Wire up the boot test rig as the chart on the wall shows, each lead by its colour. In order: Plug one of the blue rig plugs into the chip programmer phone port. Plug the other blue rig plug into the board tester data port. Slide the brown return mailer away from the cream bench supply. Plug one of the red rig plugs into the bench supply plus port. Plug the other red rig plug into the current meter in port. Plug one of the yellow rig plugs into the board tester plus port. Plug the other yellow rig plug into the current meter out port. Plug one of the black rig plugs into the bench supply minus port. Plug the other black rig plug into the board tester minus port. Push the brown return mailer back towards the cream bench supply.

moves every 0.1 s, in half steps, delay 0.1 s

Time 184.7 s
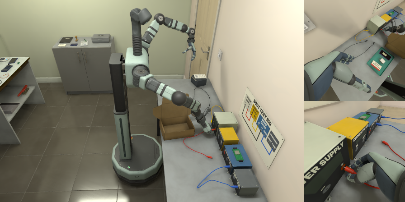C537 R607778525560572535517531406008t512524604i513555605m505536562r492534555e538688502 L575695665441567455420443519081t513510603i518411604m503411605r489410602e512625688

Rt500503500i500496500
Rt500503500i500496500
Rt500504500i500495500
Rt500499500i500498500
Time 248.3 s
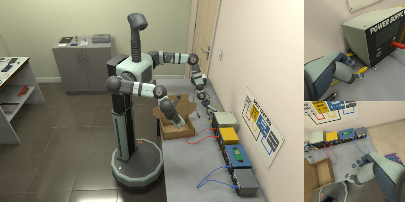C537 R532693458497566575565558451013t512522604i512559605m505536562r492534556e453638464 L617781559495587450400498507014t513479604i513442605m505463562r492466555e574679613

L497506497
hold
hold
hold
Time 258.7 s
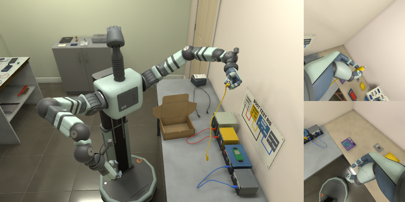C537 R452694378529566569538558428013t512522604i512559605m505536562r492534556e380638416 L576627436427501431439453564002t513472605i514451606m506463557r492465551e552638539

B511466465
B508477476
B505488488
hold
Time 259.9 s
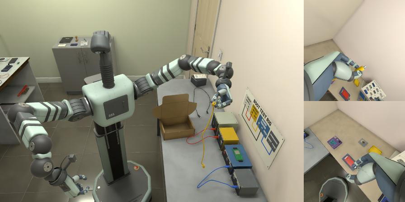C537 R432693367535566566532558425013t512522604i512559605m505536562r492534556e366638411 L560627412421501438445453569002t513472605i514451606m506463557r492465551e547638521

hold
L495498506500502500500
L492498509502504499500
L490498516502508501500
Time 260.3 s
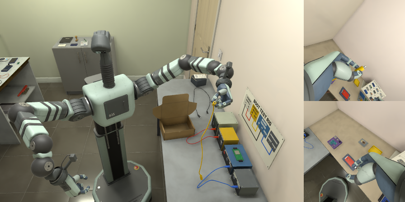C537 R432693367535566566532558425013t512522604i512559605m505536562r492534556e366638411 L560627413421501439446453570002t513472604i514451606m506463557r492465551e547638521

L489496524505510503500
L488496529505512503500
L485496532504514501500
L484496530504514501500
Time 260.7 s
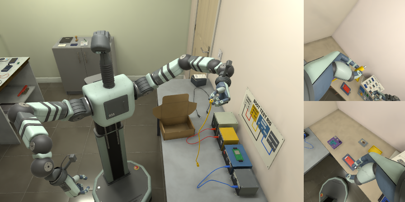C537 R432693367535566566532558425013t512522604i512559605m505536562r492534556e366638411 L558627418416501445452450572002t513472604i514451606m506463557r492465551e547638523

L483496528506514500500
L483496528507514502500
L485496527505514503500
L489498520
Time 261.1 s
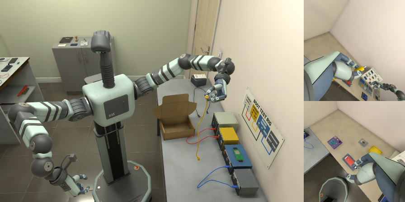C537 R432693367535566566532558425013t512522604i512559605m505536562r492534556e366638411 L555626423411503454460447574002t513472604i514451607m506463557r492465551e547638524

hold
hold
hold
hold
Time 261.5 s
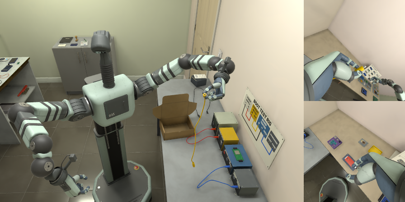C537 R432693367535566566532558425013t512522604i512559605m505536562r492534556e366638411 L554626425410502456462446575002t513472604i514451607m506463557r492465551e547638524

L491510511506506498500
L483526520511512495500
L478552517516516491500t501495499i501507497
L476576511521514487500
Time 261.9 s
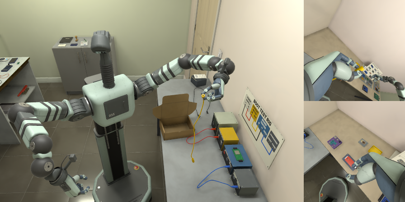C537 R432693367535566566532558425013t512522604i512559605m505536562r492534556e366638411 L552630427408507461464443574002t513472604i514451606m506463557r492465551e547637525

L477602501526512484500
L481612493526510482500
L485610492524508482500t501493498
L490602495523506485500i500505499
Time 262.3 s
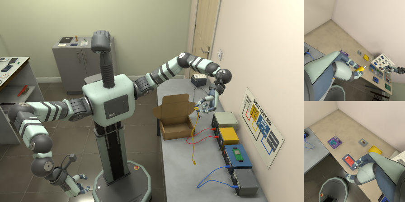C537 R432693367535566566532558425013t512522604i512559605m505536562r492534556e366638411 L548652427407523472464435566003t513473605i514452605m506463557r492465551e545635522

L495588504521504487500i500506498
L500580513517502488500t502494498
L505574530515494489500
L509572543515486487500
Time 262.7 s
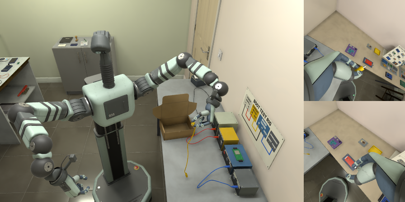C537 R432693367535566566532558425013t512522604i512559605m505536562r492534556e366638411 L548671428409535478459429558002t513473605i513452606m506463557r492465551e543633520

L512570555515478487500
L515572562515474487500
L517572564515474487500
L519574561515474489500
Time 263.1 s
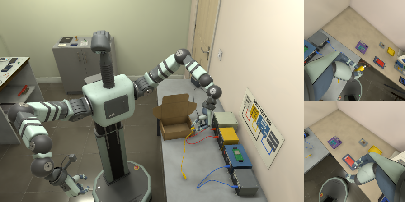C537 R432693367535566566532558425013t512522604i512559605m505536562r492534556e366638411 L551687438417545468445428542003t514473604i513452606m506463557r492465551e541630529

L524576558516470491500
L531578553514468492500
L544584543512466490500
L559592534507460489500t500494499i501506499
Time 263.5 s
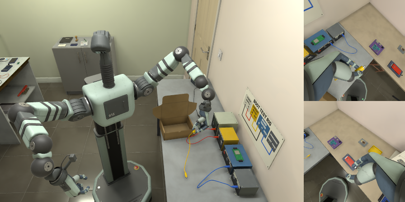C537 R432693367535566566532558425013t512522604i512559605m505536562r492534556e366638411 L557704449428555457433429521003t514473604i513452606m506463557r492465551e541632534

L571596527505458488500
L576596523504456486500
L571582520504454486500
L563566523504452486500
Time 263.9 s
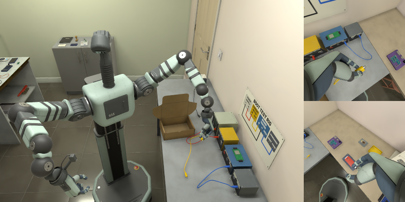C537 R432693367535566566532558425013t512522604i512559605m505536562r492534556e366638411 L573724453449562440425434497003t513473605i513452606m506463557r492465551e547639532

L551540524506452486500t501492498i501508497r500500499
L541520525507452488500i501509497m500500499
L532504524509450489500r500500498
L528500525509450489500m500499498
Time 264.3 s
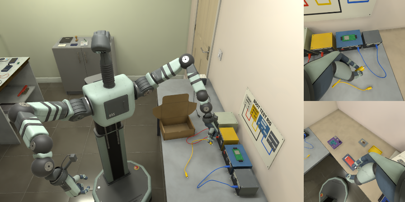C537 R432693367535566566532558425013t512522604i512559605m505536562r492534556e366638411 L585732458478568430425442467002t513473605i513452606m506463556r492465550e548640529

L528498525512450490500
L530498524512450492500
L532498522513448494500
L528504523513450494500
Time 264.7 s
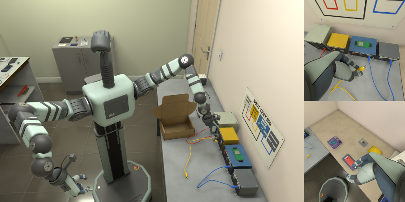C537 R432693367535566566532558425013t512522604i512559605m505536562r492534556e366638411 L592732463508574433440450438003t513473605i513452606m506462555r492465549e546637519

L520520523513450496500
L509544522513452496500
L496574520512454498500
L485602519513456500500
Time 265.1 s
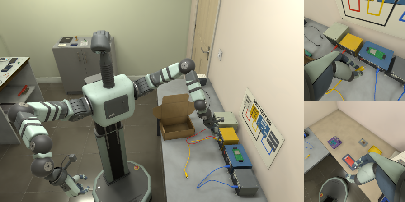C537 R432693367535566566532558425013t512522604i512559605m505536562r492534556e366638411 L597739468532579448464459416003t513473605i513452606m506462555r492465549e547643504

L480616517511458501500
L478622517511460501500
L484610517509464501500
L492590515507472502500
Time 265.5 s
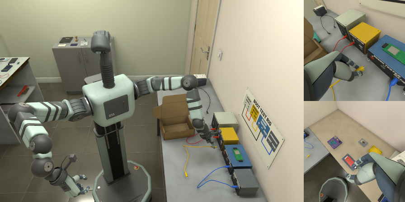C537 R432693367535566566532558425013t512522604i512559605m505536562r492534556e366638411 L593763471544583466492467406003t513473605i513452606m506462555r492465549e549662488

L505560511503484503500
L511534507501492502500
L511514503500496500500
L507504502
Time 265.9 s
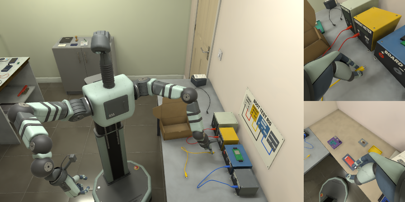C537 R432693367535566566532558425013t512522604i512559605m505536562r492534556e366638411 L595775473546585474503469405003t513473605i513452606m506462555r492465549e549671485

hold
hold
hold
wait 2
L511500503
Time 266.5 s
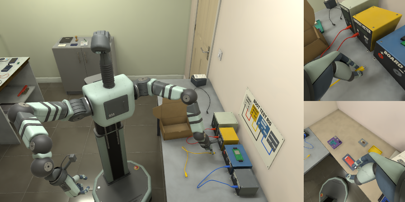C537 R432693367535566566532558425013t512522604i512559605m505536562r492534556e366638411 L596775473546585474503469405003t513473605i513452606m506462555r492465549e549672485

L526500504499500498500
L542500508501500496500
L549498508501500496500
L539498505
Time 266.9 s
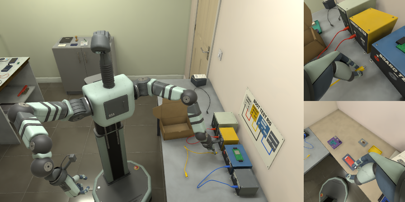C537 R432693367535566566532558425013t512522604i512559605m505536562r492534556e366638411 L602775474548584474503469405003t513473605i513452606m506462555r492465549e549675485

L524498503
L509500503499500498500
hold
hold
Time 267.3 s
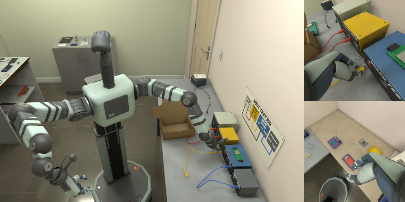C537 R432693367535566566532558425013t512522604i512559605m505536562r492534556e366638411 L607775474549583474502469405003t513473605i513452606m506462555r492465549e549676485

hold
hold
L502498501
L507498502
L509498503
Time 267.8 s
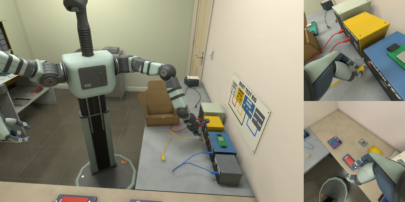C530 R394602373541566563525558422013t512522604i512559605m505536562r492534556e333547422 L579684464546583470494469405003t513473605i513452606m506462555r492465549e522586480

L510498504t500491497i501508497r500499500
L508498503
L508498503
L507500501
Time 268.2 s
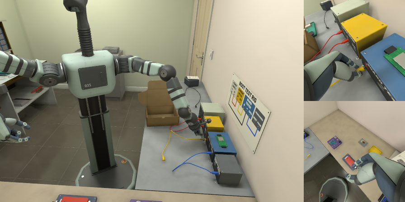C530 R394602373541566563525558422013t512522604i512559605m505536562r492534556e333547422 L581684464546583470494469405003t513472605i513452606m506462555r492464549e522587480

L508500499t501492498
L508498499
L506498500i502509497
Lt502491498i502510497m500500499r500500499
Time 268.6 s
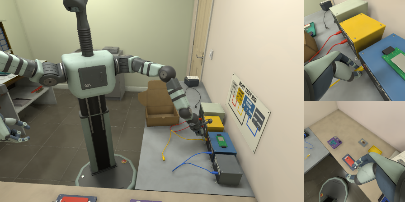C530 R394602373541566563525558422013t512522604i512559605m505536562r492534556e333547422 L582684464546583470494469405002t512472604i513452606m506462555r492464549e522588480

L503498501500500500500
L503498501
Lm500500499
Lt503489496i502513495
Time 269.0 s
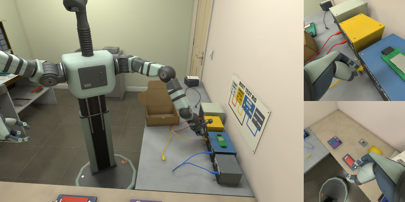C530 R394602373541566563525558422013t512522604i512559605m505536562r492534556e333547422 L582684464546584470494469405002t512472605i514452606m506462554r492464548e521588479

L508498499t504481492i504521490m500500501
L512498497t505473487i505529484m500501500
L514500497t505473487
L516500496i506528485m500500499
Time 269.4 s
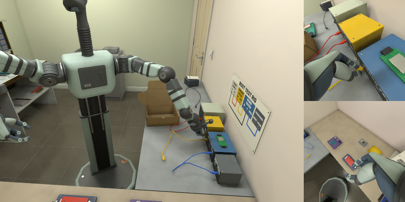C530 R394602373541566563525558422013t512522604i512559605m505536562r492534556e333547422 L583684463546584470495469405000t512470604i513452606m506463554r492464548e521589479

L516500496r500500499
L516500496m500499499
hold
hold
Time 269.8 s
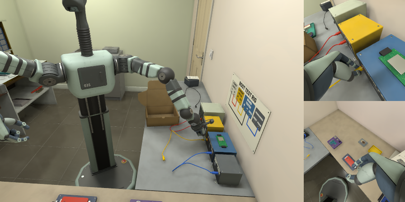C530 R394602373541566563525558422013t512522604i512559605m505536562r492534556e333547422 L583684463546584471495470405000t511469604i513452606m506462553r492464547e521590479

hold
L515502494t507473487i507530483
L519502492
L522502491t505472486
L526502489i507531482
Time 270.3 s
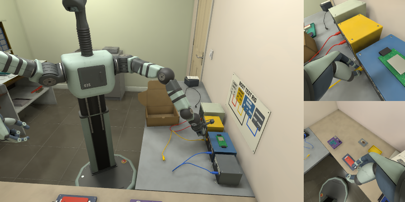C530 R393602373541566563525558422013t512522604i512559605m505536562r492534556e333547422 L584684463546584471495470405000t510469604i513452606m506462553r492464547e521591478

L526504489
hold
hold
L518506491
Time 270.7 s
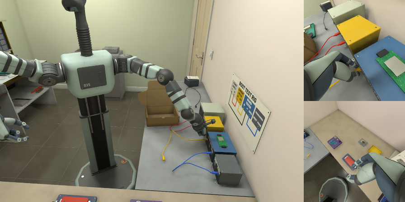C530 R393602373541566563525558422013t512522604i512559605m505536562r492534556e333547422 L585684463546584471495470405000t506468603i513451606m506462553r492464547e520592478

hold
L509506494t509479491i505527486
L488504503t508483494i504523490
L477504507t507486496i503519492
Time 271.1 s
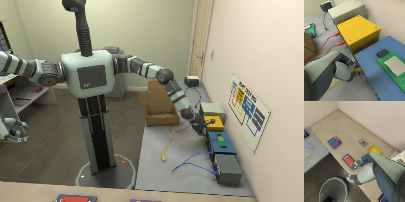C530 R394602373541566563525558422013t512522604i512559605m505536562r492534556e333547422 L584684463546584471495469405000t508469603i514451606m506462553r492464547e521590479

L481504508t505488496i502516493
L487500505t502489496i499513494
Lt500489496i496511495
Lt500490497i500508497
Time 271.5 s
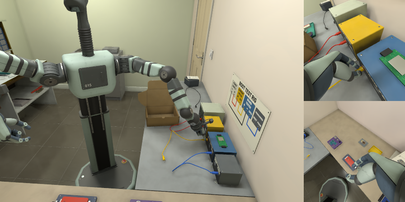C530 R394602373541566563525558422013t512522604i512559605m505536562r492534556e333547422 L583684464547583470494469405000t512471604i514455605m506462553r492464547e522587480

L496504500t499492498i501505499m500501501r500500501
L499506498t498493498m500501503r500501503
L503506497i500504499m500501504
L507506497r500501503
